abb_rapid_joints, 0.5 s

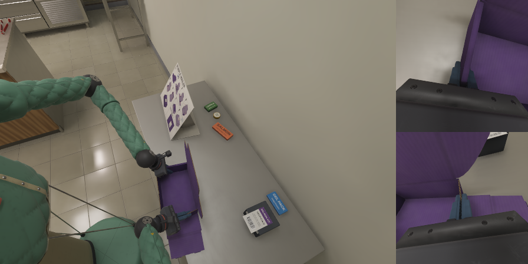R joints 60 41 -118 121 -20 -84 114, 590 -124 863, 88 1 -48, 1 -100 0, 2. L joints 43 47 -86 119 20 -69 73, 588 135 827, 46 -8 -89, -17 -98 0, 10. Torso joints 871. Base. Camera 528 -328 1814, 25 53 -81, 91 -41 2
T_ROB_R: MoveAbsJ [60.1,40.8,-118.3,121.0,-19.7,-84.2,114.2], vmax, fine, tool0;
T_ROB_R: g_MoveTo 2.1;
T_ROB_L: MoveAbsJ [42.8,47.1,-86.3,119.1,19.5,-69.2,72.7], vmax, fine, tool0;
T_ROB_L: g_MoveTo 9.6;
Set_torso [870.6];
Set_base [0.0,0.0,0.0];

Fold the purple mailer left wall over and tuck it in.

T_ROB_R: MoveAbsJ [60.1,40.9,-118.3,121.3,-19.9,-84.5,114.1], vmax, fine, tool0;
T_ROB_R: g_MoveTo 0.0;
T_ROB_L: MoveAbsJ [42.7,47.2,-86.1,119.3,19.6,-69.2,72.6], vmax, fine, tool0;
T_ROB_L: g_MoveTo 8.3;
Set_torso [868.8];
Set_base [0.0,-0.1,0.0];
